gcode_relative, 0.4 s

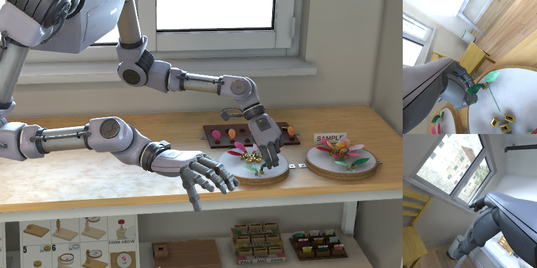R 406 -236 252, 67 -20 -71, 67 -25 70, 96, tips 15 -12 123, 26 105 124, 5 106 125, -16 106 122, -40 102 103. L 441 340 60, 27 18 -95, -51 86 2, 19, tips 15 -29 124, 22 -63 125, 5 -63 125, -12 -43 55, -28 -40 51. Base. Camera 669 -1424 930, -22 89 -41, 97 25 2

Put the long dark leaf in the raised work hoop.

T2 G91 G1 X-1.2 Y-0.7 Z-5.1 A1.1 B-2.5 C0.0 S4.0
T2 M100 (thumb) 1.1 -8.1 -4.0
T2 M100 (index) 0.0 3.3 -0.5
T2 M100 (middle) 0.0 3.9 -1.8
